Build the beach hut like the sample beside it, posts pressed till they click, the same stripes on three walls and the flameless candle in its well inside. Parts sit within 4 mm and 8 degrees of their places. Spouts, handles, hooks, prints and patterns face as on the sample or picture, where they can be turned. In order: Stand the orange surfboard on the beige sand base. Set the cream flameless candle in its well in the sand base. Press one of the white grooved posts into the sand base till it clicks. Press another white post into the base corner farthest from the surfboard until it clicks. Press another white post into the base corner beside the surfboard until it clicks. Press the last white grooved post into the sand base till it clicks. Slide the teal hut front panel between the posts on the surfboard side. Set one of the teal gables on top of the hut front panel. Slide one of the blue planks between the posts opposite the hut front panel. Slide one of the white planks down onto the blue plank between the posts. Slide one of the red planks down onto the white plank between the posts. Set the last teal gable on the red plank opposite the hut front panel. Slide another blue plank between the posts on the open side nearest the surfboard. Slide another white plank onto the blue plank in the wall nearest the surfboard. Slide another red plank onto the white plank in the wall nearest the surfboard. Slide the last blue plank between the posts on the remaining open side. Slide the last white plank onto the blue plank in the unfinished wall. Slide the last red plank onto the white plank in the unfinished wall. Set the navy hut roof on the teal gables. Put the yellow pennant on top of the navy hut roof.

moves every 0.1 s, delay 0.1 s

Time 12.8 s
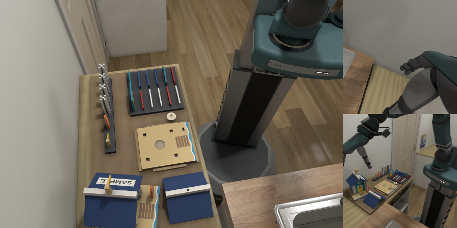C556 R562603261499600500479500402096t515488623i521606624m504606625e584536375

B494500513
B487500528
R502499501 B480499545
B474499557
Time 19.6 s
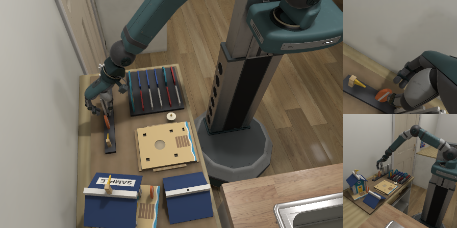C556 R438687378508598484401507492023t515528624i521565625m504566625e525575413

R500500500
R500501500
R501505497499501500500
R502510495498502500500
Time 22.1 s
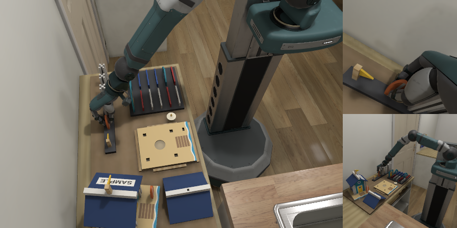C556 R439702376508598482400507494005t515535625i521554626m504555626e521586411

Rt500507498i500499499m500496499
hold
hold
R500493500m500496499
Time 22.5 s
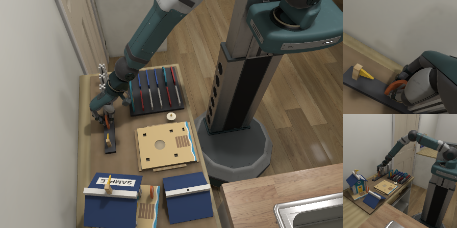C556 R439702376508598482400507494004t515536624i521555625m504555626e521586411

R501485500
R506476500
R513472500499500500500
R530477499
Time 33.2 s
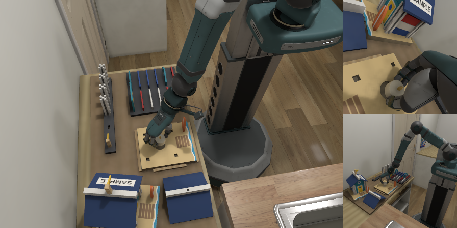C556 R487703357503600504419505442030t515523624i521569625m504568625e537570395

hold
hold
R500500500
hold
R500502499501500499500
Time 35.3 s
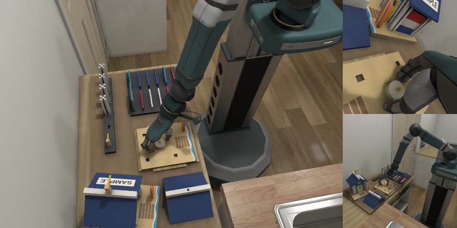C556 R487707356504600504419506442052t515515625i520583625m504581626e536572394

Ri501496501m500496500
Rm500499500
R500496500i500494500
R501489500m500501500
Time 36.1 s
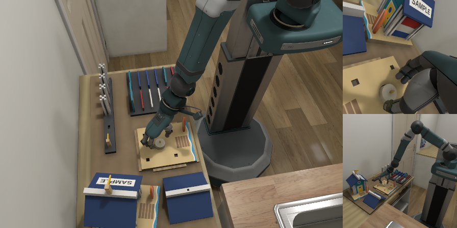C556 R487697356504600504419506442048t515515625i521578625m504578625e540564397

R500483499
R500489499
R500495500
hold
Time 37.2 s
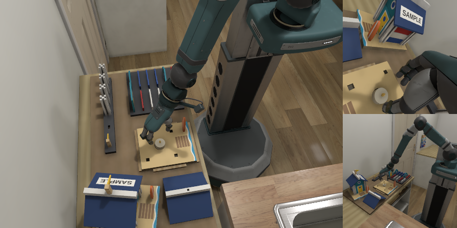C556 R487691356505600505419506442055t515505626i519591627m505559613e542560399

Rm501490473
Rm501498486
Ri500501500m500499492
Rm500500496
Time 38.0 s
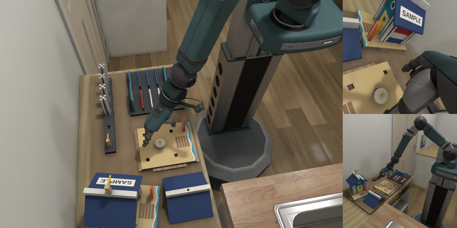C556 R486690356505600505418506442070t515489623i515605624m506544575e542560399

R477490516500506498500i500489501
R469487522500509498500t500512500i500487500
R463486526500511498500t500510500i500489500
R460487529500511497500t500512500i500488500
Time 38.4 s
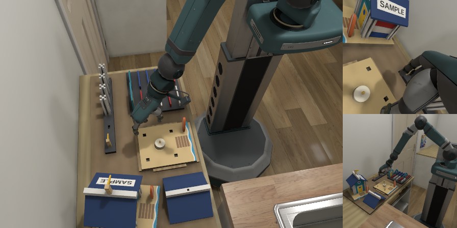C556 R474685365508600503412509453044t515507625i515589625m506544575e539559405

R457488531500511497500t500512500i500488500
R457490531500511497500t500504500i499492500
R459493530500511497500t500502500i500497500m500500498
R460496529499510498500t500501500i500496500m500500499
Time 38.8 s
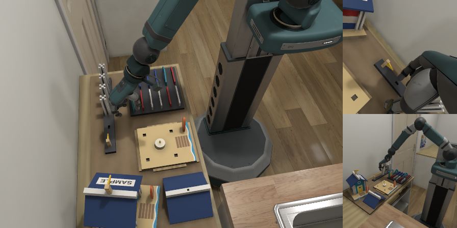C556 R457681377514599502406513468030t515516625i515578625m506544574e533563412

R462499528500509498500t500503500
R465500526500508498500t500501500m500500501
R469502523499507499500t500504499i500495499m500500499
R473503520499506499500t500503500i500497500m500500501
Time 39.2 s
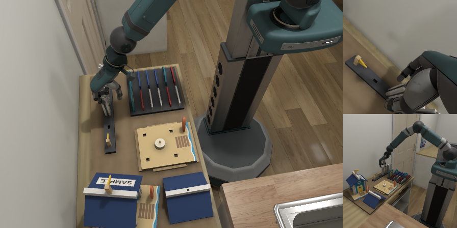C556 R442681387517599499403516480025t515519625i515574625m506544574e527570417

R481503515500505499500t500501500i499500500
R488502510i500502500
R494500505500501500500i500501500
hold
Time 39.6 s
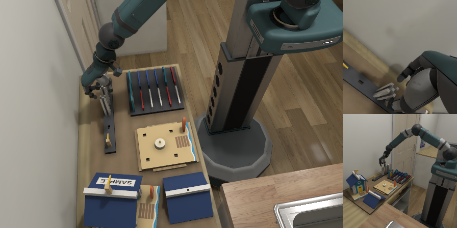C556 R436682392518598498403518484024t515520625i515574625m506544574e524574419

hold
hold
R500504500
R500509500
R500512500
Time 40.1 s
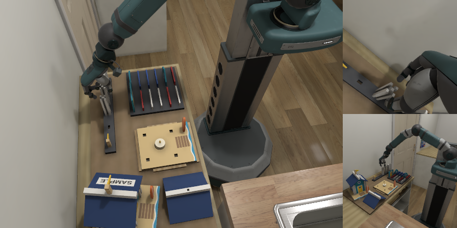C556 R436684392518598498403518484024t515520625i515574625m506544574e523575419

R500512500
R500511500
R500509500
R500505500
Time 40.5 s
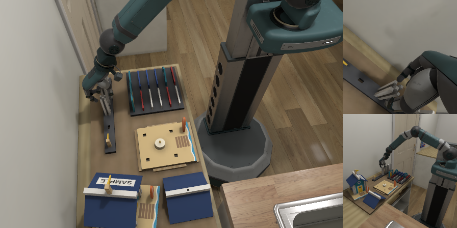C556 R436688392518598498403518484024t515520625i515574625m506544574e522578418

hold
hold
Rt500506500i500495500
hold
hold
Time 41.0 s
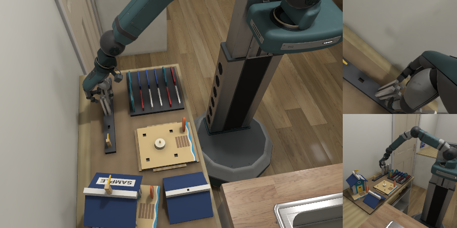C556 R436689392518598498403518484019t515524625i515571625m506544574e522578418

Rt500505500i500495500
Rt500505500
Rt500505500i500495500
Rt500505500i500495500
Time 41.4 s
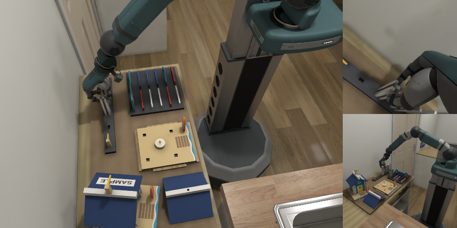C556 R436689392518598498403518484011t515529625i515566625m506544574e522578418

Rt500505500i500495500
Rt500503500i500497500
Rt500504499i500496499m500500499
Rm500500497
Rt501506498i501494498
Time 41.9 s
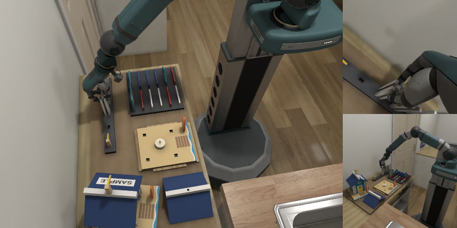C556 R436689392518598498403517484007t515531625i515564626m506544574e522578418

Ri501494499m500500497
Rm500500497
hold
R501500497500499500500
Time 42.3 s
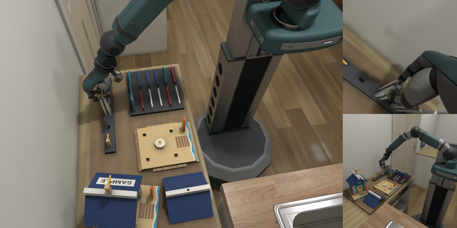C556 R436689392518598498403517484007t515532624i515563626m506544570e522578418

R502499491500498500500
R503499486500497500500
R503499483500497500500
R503495485500498500500
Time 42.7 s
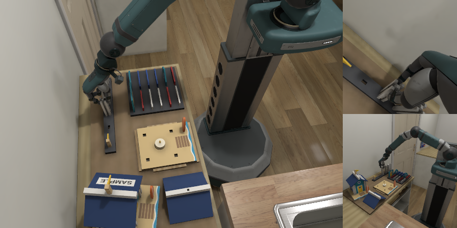C556 R437689388518598499403517481007t515532624i515563626m506544569e523578416

R502488489500498500500
R507480491499500500500
R515475490498501500500
R526475485497502500500
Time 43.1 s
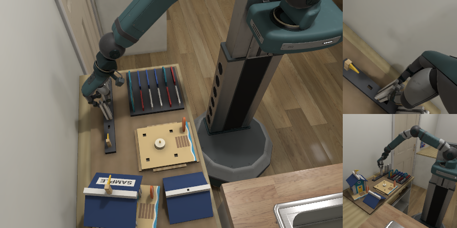C556 R439683383518598498404517480007t516532624i515563626m506544569e526572415

R537479479495503500500
R543483476494504500500
R545485475494503500500
R546485474494503499500t499506499i501494498m500500498
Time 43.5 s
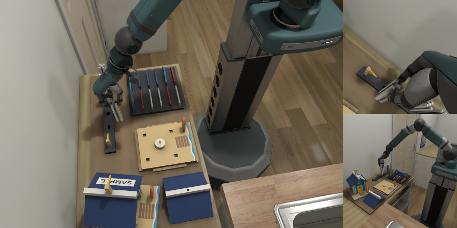C556 R455674374517598490403515483007t516532624i515563626m506544569e536559412

R546485474494503499500i501493498
R546486474494502499500m500500498
R546487473494502498500
R545492473494502498500m500500499
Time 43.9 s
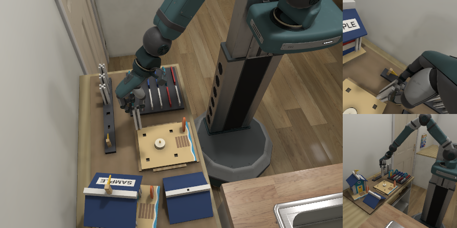C556 R474668363517597481402514485007t514532625i516563626m506544567e548549410

R543500474494501498500
R539511477495500498500
R533522480495500498500
R526529484496500499500
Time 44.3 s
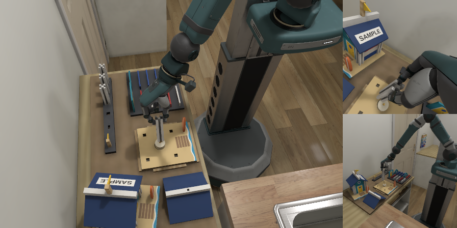C556 R491669353519594473402515485007t514532625i516563626m506544567e553547405

R520530488497500499500
R514525491498500499500
R509518494
R505510497499500500500
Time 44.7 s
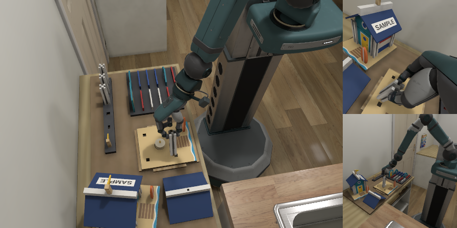C556 R498681349520593469402516485007t514532625i516563626m506544567e550553399

R502504499
Rt501507498
hold
hold
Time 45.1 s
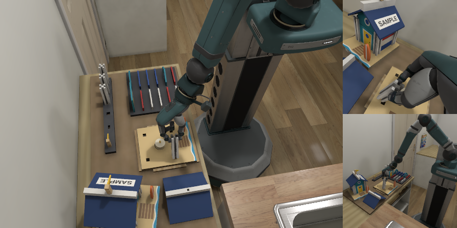C556 R499683348520593468402515485006t515532625i516563626m506544567e550553399

R498501502502501497500
R496502504503502494500
R495503505504503493500
R496503505504503494500
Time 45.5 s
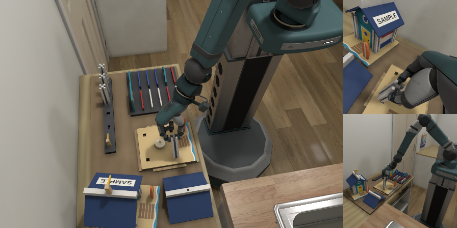C556 R498683349524593471403521487006t515532625i516563626m506544567e549554399

R497503503
R499503502
R499503501
R500504499
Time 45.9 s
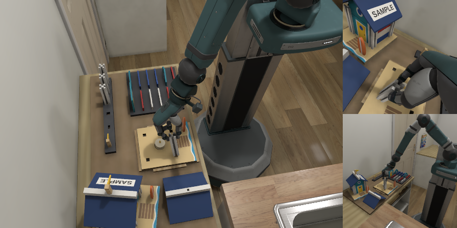C556 R498685350527592473404525490006t515532624i516563626m506544567e548555399

R503503496500499500500
R506502493500498500500
R508501491500498500500
R508501491500498499500t502506498
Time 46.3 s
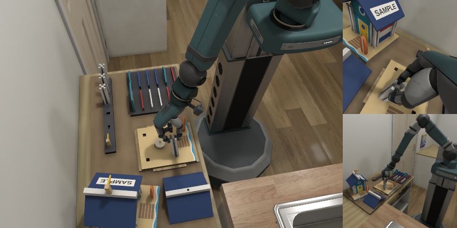C556 R499686349528592473404525488006t515532625i516563626m506544567e548556397

R505500494
R503500498500499500500
Rt501506499i500496499
R501500499m500500501
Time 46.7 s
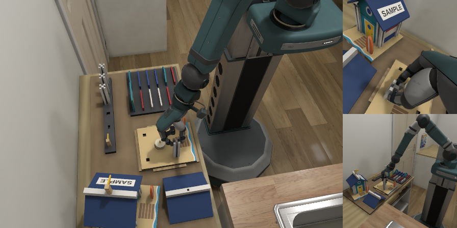C556 R501686347528592474404525486007t515531624i516562625m506544567e549556397

Rt501508498i500494498
R501502499t502511498i501492498m500500499
R502504499t502511497m500501497
R502506499i501491498m500500497
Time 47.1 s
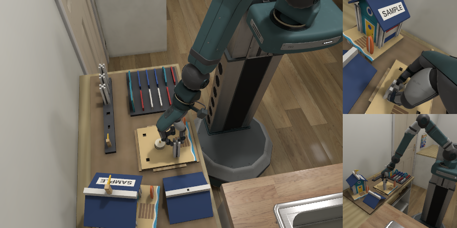C556 R501687347528592474404525486007t515532625i515563625m506544567e548556396

R501507499m500500497
R501508500t501511497i501490497m500501498
R501510500t502514496i502490497
R502510500501500499500t502517495i502489496
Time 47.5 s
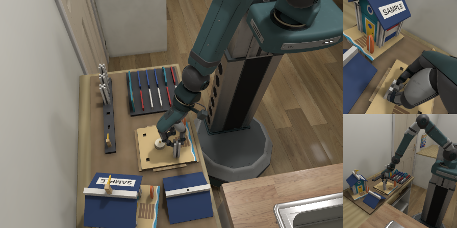C556 R501688346528592473404525486007t516530625i516560625m507545563e548557396

Rt501518495i502487496
Rt501520493i502486495
Rt500522493i502484495
Rt501525491i503482493
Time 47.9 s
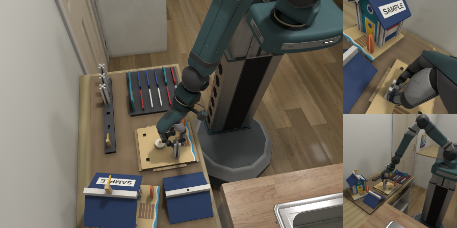C556 R501688346528592474404525486007t516531625i516559624m507545563e548557396

R501509501t501527490i503479492
R501510502
R502511502
R502513501
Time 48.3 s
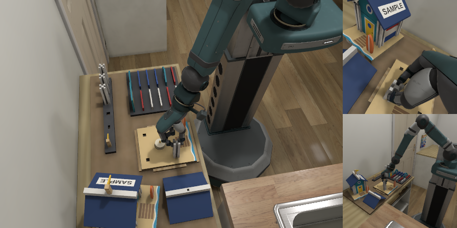C556 R500688347528592474404525486006t516531625i516559624m507545563e547558396

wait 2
R503512501
hold
R503511501
R503505501
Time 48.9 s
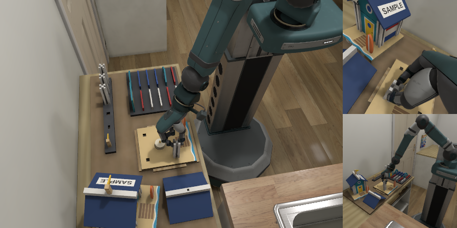C556 R500689347528592473404525486006t516530625i516558624m507545563e547558396

R503499501
R502499501
R502499501
hold
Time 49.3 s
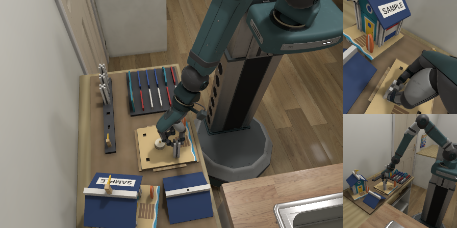C556 R501688347528592474404526486006t515531625i516560625m507545563e548557396

R501500499t502520493i503483493
R501501499t501507498i501494498
Rt500499500i500501500
Rt500497500i500503500
Rt500495500i500505500
Rt500488499i500514500m500498503
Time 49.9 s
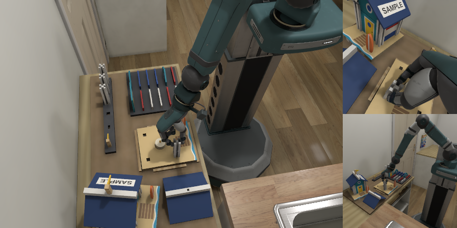C556 R501688347528592474404526486010t516528625i516562625m507545563e548557396

Ri500516500m500499504
Rt500494499i500509500m500499508
Rt500499500i500502500m500499507
Ri500498500m500500506
